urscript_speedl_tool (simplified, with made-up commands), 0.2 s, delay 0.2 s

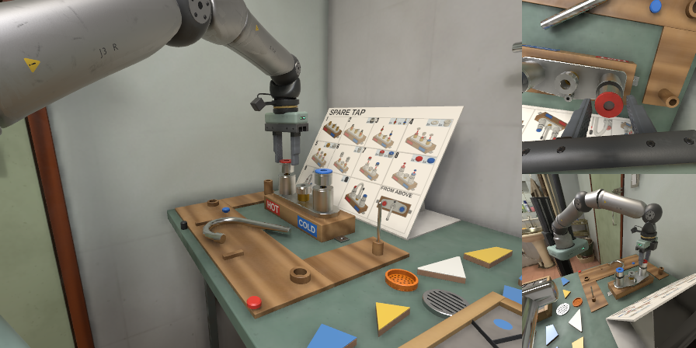R 62 142 763, 0 100 0, -66 0 75, 47. Base. Camera 285, -1 23 97, 100 4 0

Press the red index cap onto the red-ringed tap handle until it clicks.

speedl(in_tool([0.179, -0.135, -0.016, 0.00, 0.00, 0.00]), a=5)
rq_move(146)
set_base([0.000, 0.000, 0.00])
